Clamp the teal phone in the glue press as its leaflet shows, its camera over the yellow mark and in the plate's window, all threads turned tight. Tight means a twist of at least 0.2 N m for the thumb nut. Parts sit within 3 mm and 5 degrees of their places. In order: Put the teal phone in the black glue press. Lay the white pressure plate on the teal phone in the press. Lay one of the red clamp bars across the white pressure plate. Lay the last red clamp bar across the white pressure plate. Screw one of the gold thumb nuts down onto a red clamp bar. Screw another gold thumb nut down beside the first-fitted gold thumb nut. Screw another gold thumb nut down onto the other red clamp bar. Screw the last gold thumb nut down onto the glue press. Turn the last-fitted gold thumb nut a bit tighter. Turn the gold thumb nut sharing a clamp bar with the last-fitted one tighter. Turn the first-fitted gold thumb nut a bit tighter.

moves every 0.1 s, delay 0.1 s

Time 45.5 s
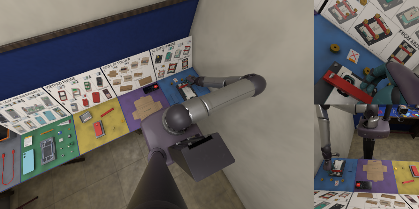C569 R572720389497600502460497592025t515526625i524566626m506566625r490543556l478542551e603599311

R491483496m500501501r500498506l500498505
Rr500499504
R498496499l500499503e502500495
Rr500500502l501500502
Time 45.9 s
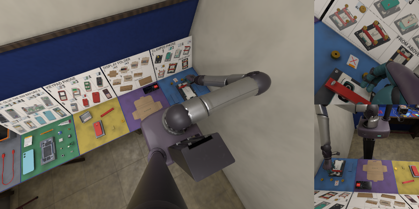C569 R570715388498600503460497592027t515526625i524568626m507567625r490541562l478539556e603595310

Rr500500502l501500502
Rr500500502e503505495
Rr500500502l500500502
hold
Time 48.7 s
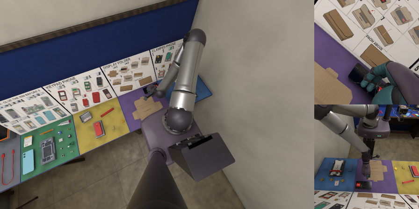C569 R477710354498600503448496586031t515524625i524570626m507569626r490541566l479539560e534587361

R429500472500497500500e431515505
R429500473500497500500e433515500
R429500473500497500500e435514496
R429500473500497500500e438515492
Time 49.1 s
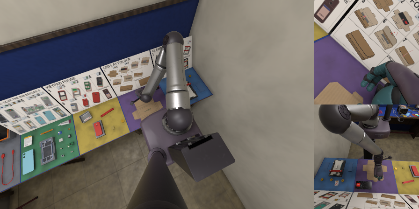C569 R456710347498600503446497584031t515524625i524570626m507569626r490541566l479539560e511592362

R429500473501497500500
R429500473501497500500
R429500473501497501500
R429500473500497501500e449513480
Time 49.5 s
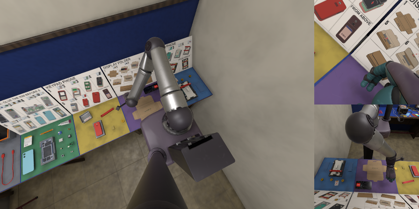C569 R429711337498600503443496582031t515524625i524570626m507569626r490541566l479539560e490596357

R430500473500496501500e451514477
R432501475e455516476
R437504476500497500500e457517474
R444508478500498500500e461520474
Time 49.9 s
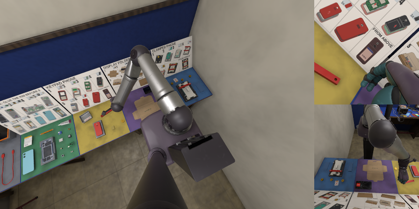C569 R408711329498600503440496580031t515524625i524570626m507569626r490541566l479539560e474601349

R455512482500498500500e470519478
R466513487e477518482
R478512491500499501500
R487508495
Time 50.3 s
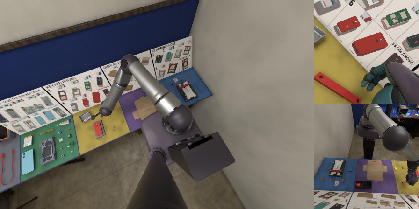C569 R393715324498600503438497579031t515524625i524570626m507569626r490541566l479539560e465606343

R495505497
hold
hold
hold
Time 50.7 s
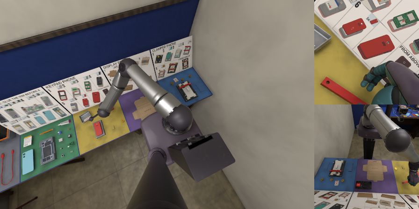C569 R390717323497600503438496578031t515524625i524570626m507569626r490541566l479539560e464608342

hold
hold
R503499500
hold
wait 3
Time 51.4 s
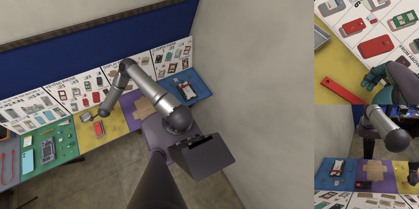C569 R390717323497600503438496578031t515524625i524570626m507569626r490541566l479539560e464608342

R501502500
R501505500
R501510501
R500515501501500500500
R500519501
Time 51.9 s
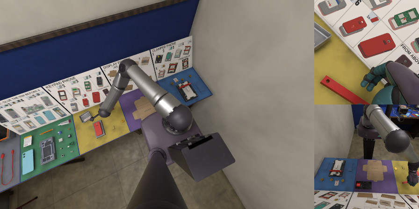C569 R390721324498600503438496578031t515524625i524570626m507569626r490541566l479539560e464610341

R500521501
R501519500
R502516500t500507500i500493500m500493500
R501510500i500489500m500489500
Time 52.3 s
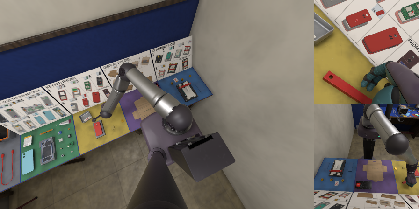C569 R390727324498600504438496578027t515525625i524568626m507568626r490541566l479539560e462615340

R501506500t500506500i500494500m500494500
Rt500505500i499495500m500495500
Rt500503499i499498499m500498499
Rt501507498i499496499m500496498r500500498l500501499
Rt501511496i499494498m499495497r500500497l501500497
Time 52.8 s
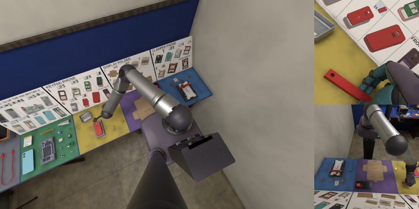C569 R390728324498600504438496578015t515530625i524561626m507560626r490541566l479539560e462616340

Rl501500497
R501501500t501511497r500500497l501501497
Rm500496499r500500497l501500497
Rr500500497l500500498
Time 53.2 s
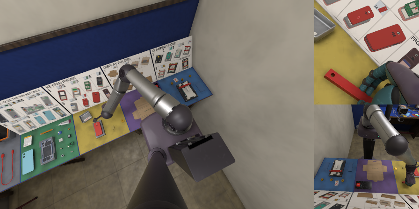C569 R390728324498600503438496578014t515530624i523560625m506559625r490541562l479540556e462616340

Rr500500497l500500498
hold
R501499500r500501497l500501498
R501495500
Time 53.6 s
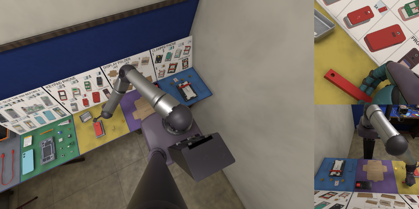C569 R390728324498600503438496578014t515530624i523560625m506559625r491541558l479540553e462616340

R503488500500501500500e505494505
R506477500500502500500r499501499l500501499
R512468502500506500500
R520462503500510500500
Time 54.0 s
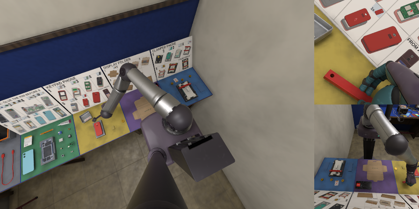C569 R391723324498600503440496580014t515531624i523560625m506559625r490542557l478541552e464613341

R531462506500516500500r500501499l500501499
R543467508500522500500
R555477511500527500500e518486514
R564486512500532500500e522495517
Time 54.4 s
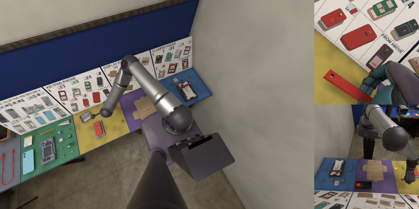C569 R404712327498600504459496591014t515531624i523560625m506559625r490543556l478542551e469605346

R570493514500536500500e524502518
R573496515500538499500e524505517
R574498515501538499500e526505518
R574498515501538499500e529507518
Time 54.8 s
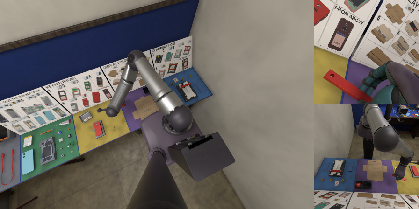C569 R427710332500600504500496600014t515531624i523560625m506559625r490543556l478542551e477605352

R574499514500538499500e535507520
R574499515500538500500e540508520
R575499515500539500500e545507520
R575499515500539499500e551506520
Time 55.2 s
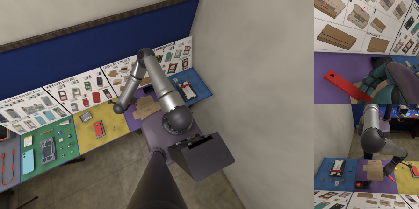C569 R451710337501600504543496590014t515531624i523560625m506559625r490543556l478542551e490607359

R575499514500539499500e555504518
R574499514500538499500e560501516
R574500515500538499500e565499513
R574499515500538500500e569498508
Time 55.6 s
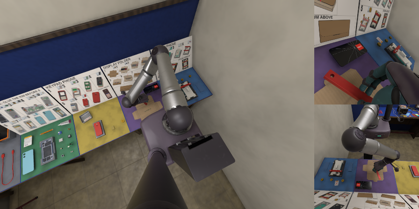C569 R476709342503600503578495563014t515531624i523560625m506559625r490543556l478542551e510607364

R574500515500538500500e573494504
R574500514500538500500e575494498
R574500515500538499500e576490493
R574500514500538500500e576491486
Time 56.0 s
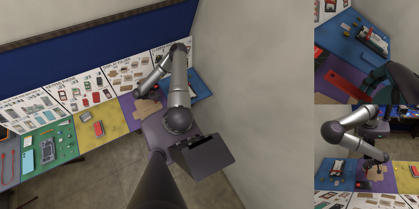C569 R501709347504600501597496523014t515531624i523560625m506559625r490543556l478542551e535605364

R574500515500538500500e576488480
R573500515500538500500e573487475
R573500515500538500500e569488470
R573500515500537500500e565488466
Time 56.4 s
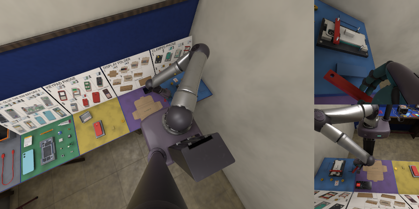C569 R525710352504600499598496479014t515531624i523560625m506559625r490543556l478542551e560601357

R573500514500537500500e558491464
R573500514500537499500e553492463
R571500514500537499500e547495463
R569500513500536500500
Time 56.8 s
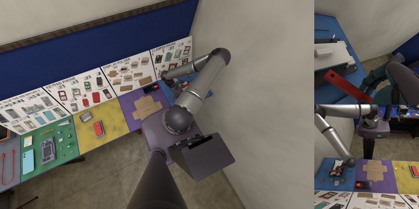C569 R550710357504600497579495439014t515531624i523560625m506559625r490543556l478542551e579599344

R562502512501532500500
R554503510501528500500
R542505508501522500500
R530507505500516500500t500510497m500495498
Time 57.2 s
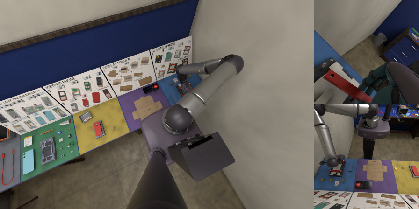C569 R569711361502600497554496416014t515531624i523560625m506559625r490543556l478542551e588599335

R519507503500510499500
R511506501500505499500
R505504500
hold
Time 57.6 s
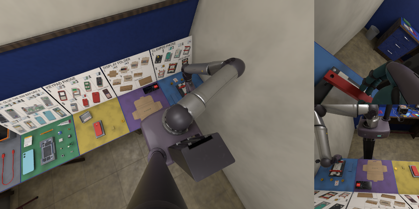C569 R574714362502600496546495411014t514531624i523560625m507559625r490543556l478542551e589602334

hold
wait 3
R498499499500501500500
R497499499
hold
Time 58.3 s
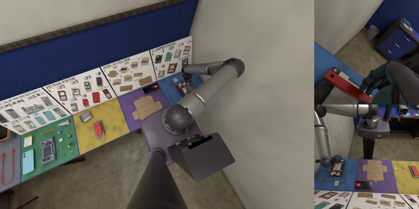C569 R574714362502600496545495411014t514531624i523560625m507559625r490543556l478542551e589602334

hold
hold
R499501498499501499500
R498502497499502497500
R498503498499502497500
